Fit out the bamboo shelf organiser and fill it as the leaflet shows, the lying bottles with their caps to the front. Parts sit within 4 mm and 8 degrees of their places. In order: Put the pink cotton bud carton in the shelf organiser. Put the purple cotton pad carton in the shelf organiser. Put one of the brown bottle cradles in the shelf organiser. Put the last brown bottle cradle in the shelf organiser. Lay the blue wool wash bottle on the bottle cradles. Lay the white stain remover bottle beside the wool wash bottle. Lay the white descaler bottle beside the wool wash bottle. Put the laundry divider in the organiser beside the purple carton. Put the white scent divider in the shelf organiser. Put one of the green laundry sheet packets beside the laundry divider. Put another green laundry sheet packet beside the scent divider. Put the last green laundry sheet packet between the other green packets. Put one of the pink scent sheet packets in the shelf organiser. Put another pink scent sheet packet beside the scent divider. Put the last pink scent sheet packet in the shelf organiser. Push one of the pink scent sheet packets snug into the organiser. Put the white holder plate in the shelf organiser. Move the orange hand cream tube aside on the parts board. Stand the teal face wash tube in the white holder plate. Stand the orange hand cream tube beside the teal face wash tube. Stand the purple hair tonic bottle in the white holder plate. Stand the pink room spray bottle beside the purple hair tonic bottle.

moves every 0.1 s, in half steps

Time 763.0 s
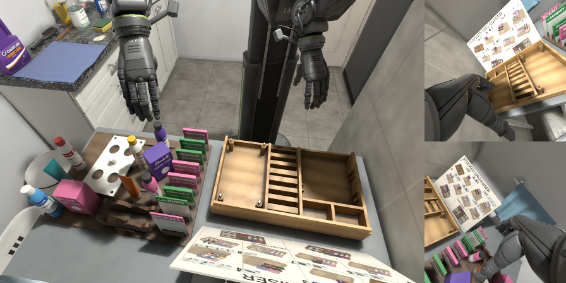C551 R469577338500600500514500401080t513490603i518589604m503590605r489590602l476588586e440521431 L560609374500600500486500599081t513510603i518411604m503410605r489410602l476412586e597509368

R502498504 L501500502
B496497502
B487489507
R500498504 L500498504 B475478514
B465468519
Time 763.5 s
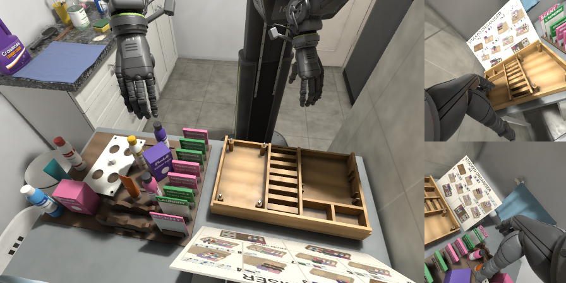C551 R467577341500600500516501401080t513490603i518589604m503590605r489590602l476588586e435521433 L556609379500600501484499599081t513510603i518411604m503410605r489410602l476412586e594509373

B459462522
B458462522
B462466521
B471473516
B483484510
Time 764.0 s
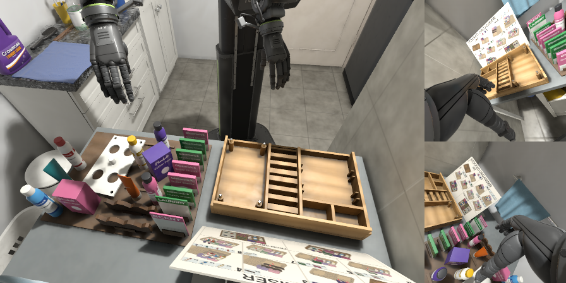C551 R452577352500600500523500403080t513490603i518589604m503590605r489590602l476588586e416521440 L539608396500600500477500597081t513510603i518411604m503410605r489410602l476412586e579509392

hold
hold
hold
hold
hold
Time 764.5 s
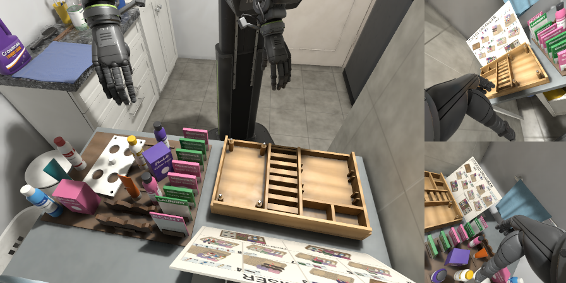C551 R454577351500600500523500403080t513490603i518589604m503590605r489590602l476588586e414521440 L540609395500600500477500597081t513510603i518411604m503410605r489410602l476412586e578509394

hold
hold
hold
hold
hold
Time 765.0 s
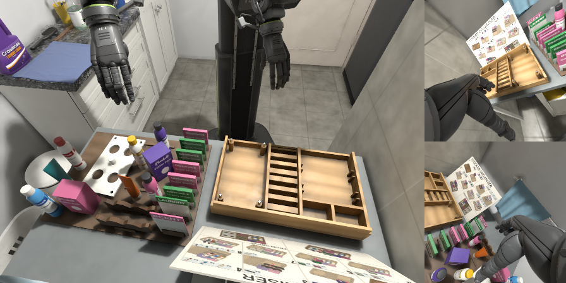C551 R453577351500600500523500403080t513490603i518589604m503590605r489590602l476588586e414521440 L540609396500600500477500597081t513510603i518411604m503410605r489410602l476412586e578509394

hold
hold
R502502504 L502502504
R503510503e499514498 L503512501e500512500
R503526503e499528498 L503526501e500528500
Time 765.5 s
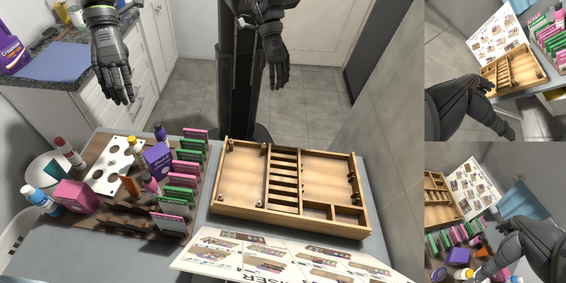C551 R453578351500600500523500403080t513490603i518589604m503590605r489590602l476588586e414522440 L540610396500600500477500597081t513510603i518411604m503410605r489410602l476412586e577510393

R503542501e499544498 L501544502e497544499
R501558502e499550498 L502558504e495558498
R501560502e499554498 L502560504e495560498
R502556504e500552500 L502556504e497558499
R503552503e500552500 L501554502e499554498
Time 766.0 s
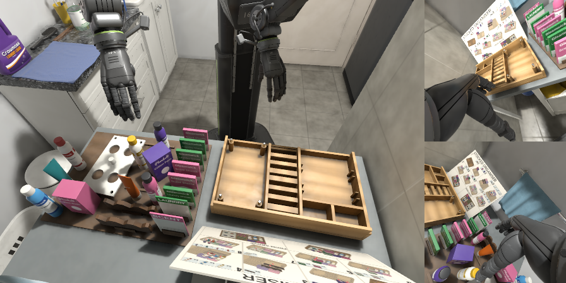C551 R453590351500600500523500403080t513490603i518589604m503590605r489590602l476588586e414532440 L540622396500600500477500597081t513510603i518411604m503410605r489410602l476412586e577521393

R503550503e500552500 L503552503e500554500
R502552504e499554498 L503554503e500554500
R501550502e500554500 L501552502e500554500
R501552502e500556500 L501552502e500554500
R501552502e499556498 L501552502e500554500
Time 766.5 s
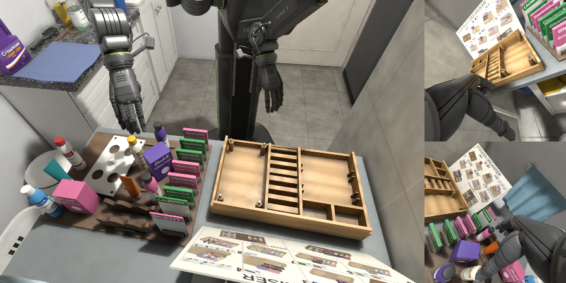C551 R453602351500600500523500403080t513490603i518589604m503590605r489590602l476588586e414543440 L540633396500600500477500597081t513510603i518411604m503410605r489410602l476412586e577533393

R502546504e500554500 L503548503e501550502
R502534504e501550502 L501536502e504540505
R503518503 L501520502
hold
hold
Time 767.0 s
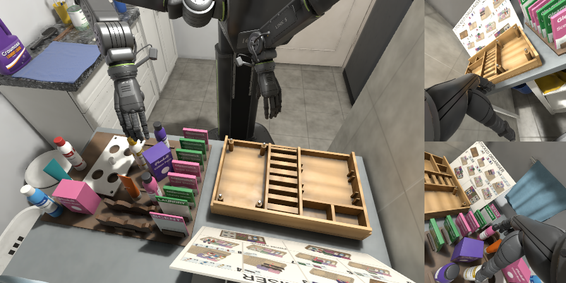C551 R453608351500600500523500403080t513490603i518589604m503590605r489590602l476588586e414552440 L540639396500600500477500597081t513510603i518411604m503410605r489410602l476412586e578540394

hold
R501500502
hold
L502498504
L499498507506498504500e524512489
L496496511515494509500e548526480
L497496512523490512500e574542473
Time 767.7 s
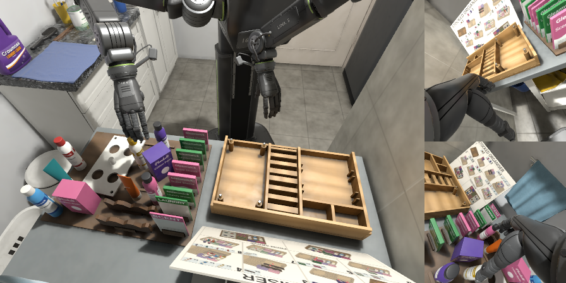C551 R453608351500600500523500403080t513490603i518589604m503590605r489590602l476588586e414552440 L539639397497600505475494597081t513510603i518411604m503410605r489410602l476412586e581541392

L499498513526488514500e582550474
L505502511531488515500e589558477
L511510510534486513500e588558482
L522520505540484511500e582544492
L532530503542484510500e574538499
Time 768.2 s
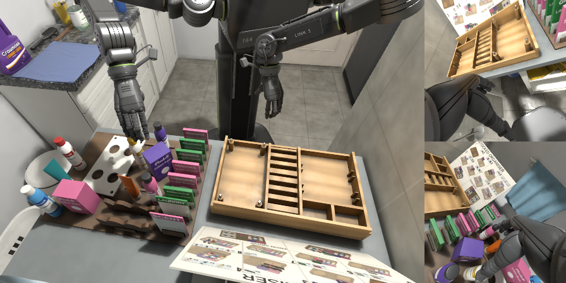C551 R453608351500600500523500403080t513490603i518589604m503590605r489590602l476588586e414552440 L541641399486595529467469589081t513510603i518411604m503410605r489410602l476412586e599552388

L540542502544484509500e580546503
L546552505544484509500e586560505
L552560509544486509500e591580512
L556566512544486509500e597596520
L505500502500500500500
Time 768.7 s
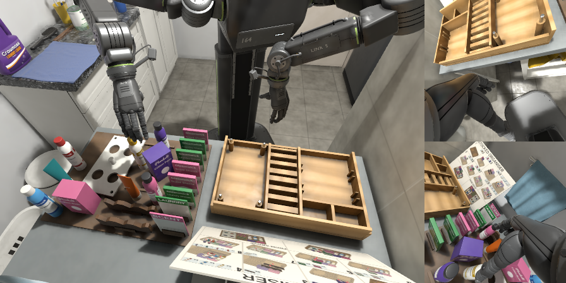C551 R453608351500600500523500403080t513490603i518589604m503590605r489590602l476588586e414552440 L545646400480587545463451579081t513510603i518411604m503410605r489410602l476412586e611559389

hold
hold
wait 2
L502522504504502498500
L501550506508506499500
L499586512516510497500e482578489
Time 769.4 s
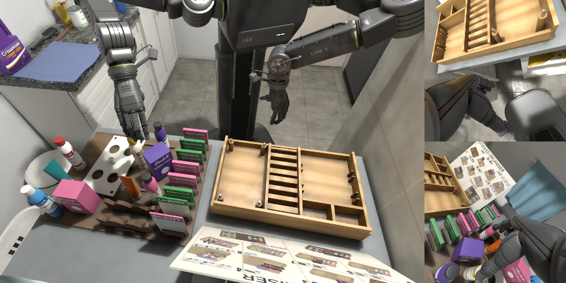C551 R453608351500600500523500403080t513490603i518589604m503590605r489590602l476588586e414552440 L546650401481586547463450578081t513510603i518411604m503410605r489410602l476412586e610562388

L496610515520514495500e488608492
L491624519520514495500e489634500
L492630526520514495500e489636509
L490634531517512499500e485638520
L488634536515510500500e484636532
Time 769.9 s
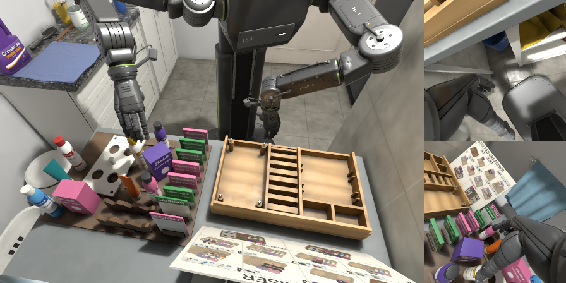C551 R453608351500600500523500403080t513490603i518589604m503590605r489590602l476588586e414552440 L544675405489578561469439573081t513510603i518411604m503410605r489410602l476412586e607588389

L482632539513506501500e485638544
L481630541513504501500e479628551
L481630541511498500500e477624561
L484630542509494500500e478620572
L489630540505484498500e476612579
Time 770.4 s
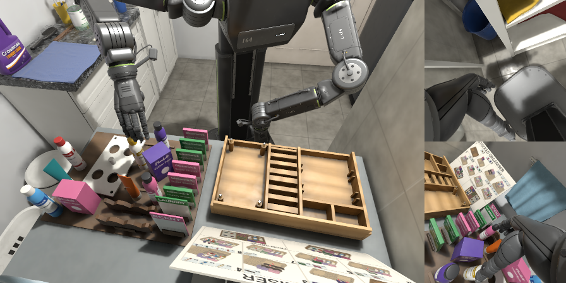C551 R453608351500600500523500403080t513490603i518589604m503590605r489590602l476588586e414552440 L540703413491571570471431566081t513510603i518411604m503410605r489410602l476412586e602616400

L498630538503476497500e475602586
L510624533501468493500e477588585
L527618530500462489500e480570577
L542604525500458485500e484554562
L554592522499456483500e488540551
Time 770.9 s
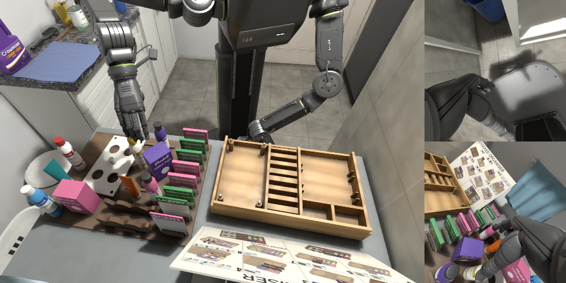C551 R453608351500600500523500403080t513490603i518589604m503590605r489590602l476588586e414552440 L542729420479569569453431555081t513510603i518411604m503410605r489410602l476412586e597634416

L565580521500456480500
L572572522499458478500
L580564525501458478500
L583558528501458478500
L587552533500460476500
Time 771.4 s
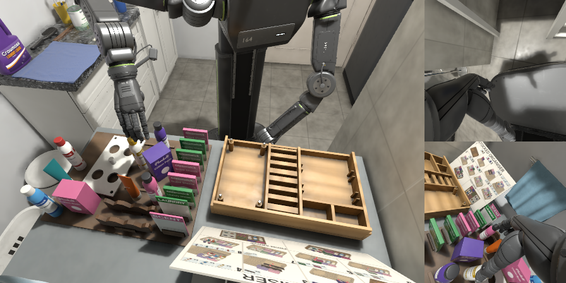C551 R453608351500600500523500403080t513490603i518589604m503590605r489590602l476588586e414552440 L557745425469572562428440535081t513510603i518411604m503410605r489410602l476412586e597640426

L591546536502460475500
L593542541502460475500
L596538547504460474500e515512528
L596534551503462472500
L596530553503462472500
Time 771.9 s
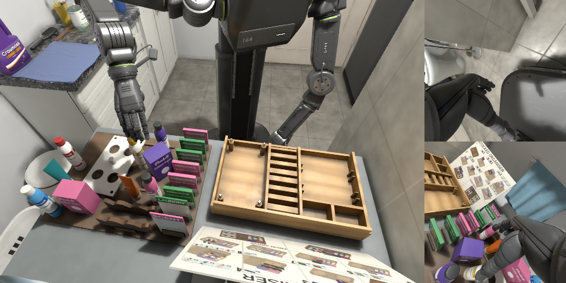C551 R453608351500600500523500403080t513490603i518589604m503590605r489590602l476588586e414552440 L576754434466577554412454510081t513510603i518411604m503410605r489410602l476412586e600643433

L596524557503462472500
L595520560503462472500
L596516566505464472500
L595514569505464472500
L594510572505464472500
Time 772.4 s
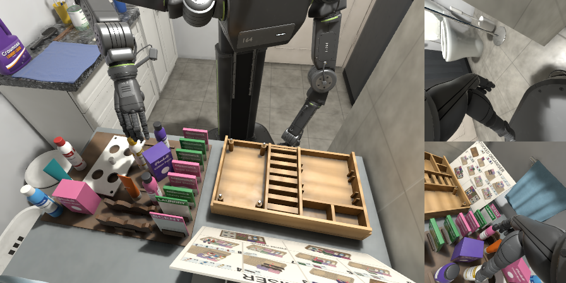C551 R453608351500600500523500403080t513490603i518589604m503590605r489590602l476588586e414552440 L597759447468582547405473482081t513510603i518411604m503410605r489410602l476412586e605645441

L590506573505464472500
L586502573505464472500
L579500572506466473500
L565498561504474479500
L547498545503480483500
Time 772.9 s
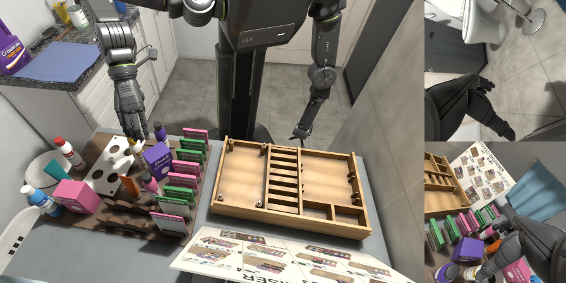C551 R453608351500600500523500403080t513490603i518589604m503590605r489590602l476588586e414552440 L614759462473586543410493458081t513510603i518411604m503410605r489410602l476412586e607646448

L528500527
hold
hold
hold
hold
hold
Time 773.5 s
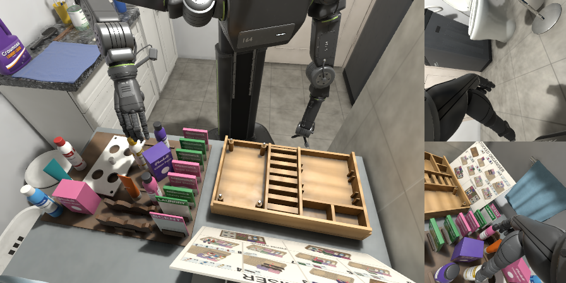C551 R453608351500600500523500403080t513490603i518589604m503590605r489590602l476588586e414552440 L618759465475587542412497453081t513510603i518411604m503410605r489410602l476412586e606647450

Ri501500500r500493501l500499501
Rm501500500r500468497l501483506
Ri502500500m502500500r501447476l505456499
Rr502454458l506447476
Rr501476461l504464460
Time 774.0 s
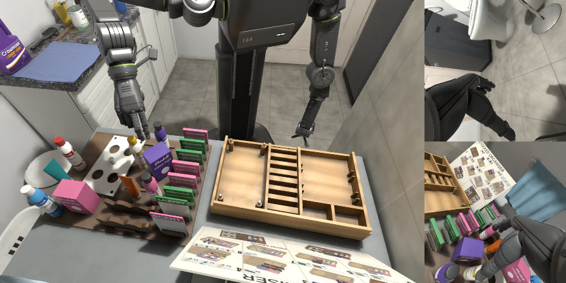C551 R453608351500600500523500403080t513490603i520589604m505590605r491535572l482536576e414552440 L618759465475587542411497454081t513510603i518411604m503410605r489410602l476412586e606647450

Rr500496477l502487468 L501500502
Rr500499494l500500486
Rr501500498
R503498501499500498500r501500498l501500498
R508496499500504491500r501500498l501500498
R515492493501512478500r500500497l500501498
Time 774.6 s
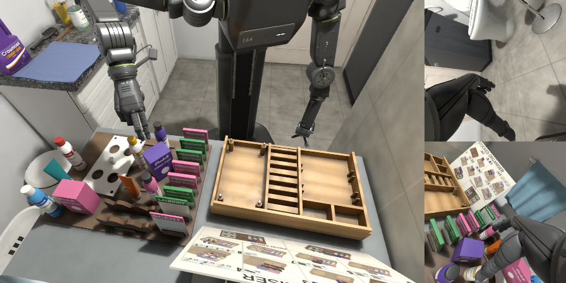C551 R453608351501600500523500403080t513489603i520589604m505590605r492534557l483532552e414552440 L618759465475587542411497454081t513510603i518411604m503410605r489410602l476412586e606647450

R525486487502524462500l500501498
R536476477504536441500l500500499
R542464468506548421500
R543446454508558402500e497510493
R536428440511568383500
